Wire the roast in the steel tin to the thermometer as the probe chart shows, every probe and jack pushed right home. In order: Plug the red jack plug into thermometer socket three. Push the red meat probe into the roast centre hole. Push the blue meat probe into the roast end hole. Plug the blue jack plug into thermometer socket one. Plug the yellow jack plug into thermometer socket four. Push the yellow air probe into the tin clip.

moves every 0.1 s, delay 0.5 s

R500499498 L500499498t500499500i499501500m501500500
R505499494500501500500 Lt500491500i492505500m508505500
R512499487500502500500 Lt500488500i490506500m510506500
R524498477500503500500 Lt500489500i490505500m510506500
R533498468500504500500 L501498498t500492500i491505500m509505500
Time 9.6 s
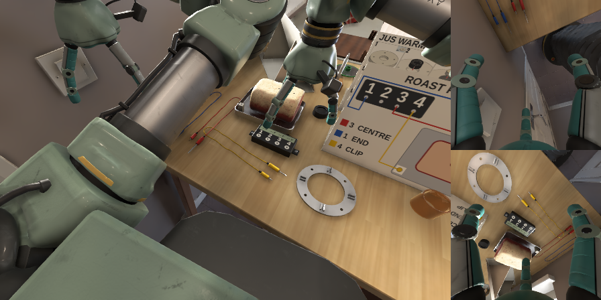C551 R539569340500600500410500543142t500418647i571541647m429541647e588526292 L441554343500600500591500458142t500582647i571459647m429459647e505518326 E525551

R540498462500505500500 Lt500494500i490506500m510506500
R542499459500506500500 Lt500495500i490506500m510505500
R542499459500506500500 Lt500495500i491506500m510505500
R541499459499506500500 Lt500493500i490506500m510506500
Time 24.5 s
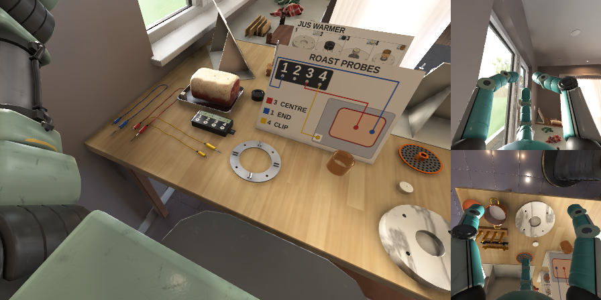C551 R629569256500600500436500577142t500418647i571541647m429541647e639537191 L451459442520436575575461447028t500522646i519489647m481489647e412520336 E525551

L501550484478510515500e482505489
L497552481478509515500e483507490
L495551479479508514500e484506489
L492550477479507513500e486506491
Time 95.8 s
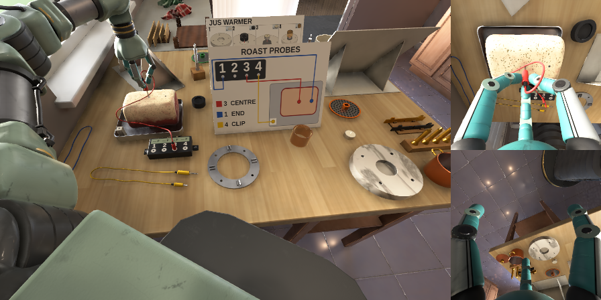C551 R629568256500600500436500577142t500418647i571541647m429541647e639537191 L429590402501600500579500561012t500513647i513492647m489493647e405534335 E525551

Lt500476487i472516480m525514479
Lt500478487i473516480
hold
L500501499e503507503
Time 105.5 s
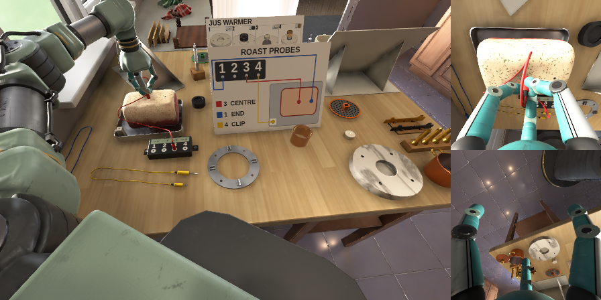C551 R629569256500600500436500577142t500418647i571541647m429541647e639537191 L428600403501600500579499562006t500506643i496486641m492509641e405544336 E525551

L500497497t500502500i502499500m498498500
L500493496t500503500i503499500m497497501
L500486496t500503500i503499500m497496501
L500479497500499500500t500510500i514500502m492489503
L499474497500492500500t500511500i516501503m491489503
L499470498500481500500t500510501i514502504m495486504
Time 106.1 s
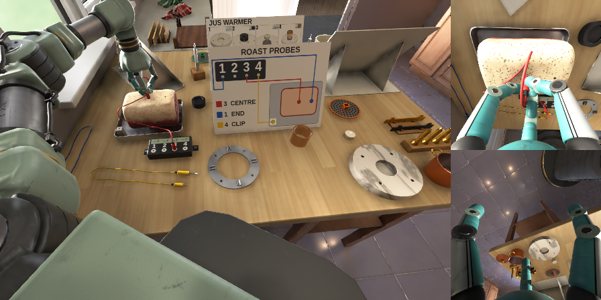C551 R629569255500600500436500577142t500418647i571541647m429541647e639537191 L428599403501600500579500562009t500508644i497485642m490511641e405543336 E525551

L498460498500467500500t500503502i510503503m498489503
L497449499500455501500t500500501m500492502e511468502
L496441498500449501500i504502501e513463501
L496439497499446500500e517460500
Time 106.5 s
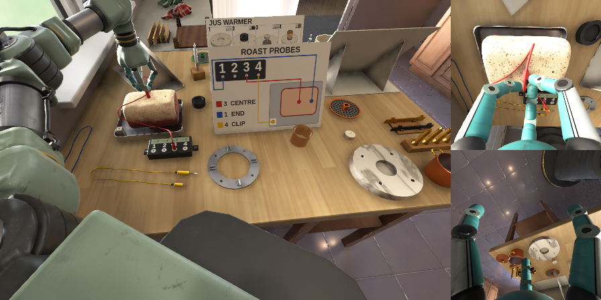C551 R629568255500600500436500577142t500418647i571541647m429541647e639537191 L428593403501600500577500564019t500519645i508485644m483501643e405541336 E525551

L496439497500446500500
L496442497500446501500
L494450496500446501500m500499500
L492460495499446501500
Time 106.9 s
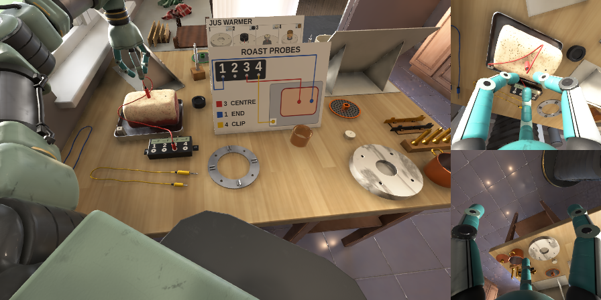C551 R629568256500600500436500577142t500418647i571541647m429541647e639537191 L427576403500600500536500593027t500522646i518488647m482490646e407530336 E525551

L489470494499446500500
L487478494500446500500
L485484493500446501500
L484488493500446501500e501495498
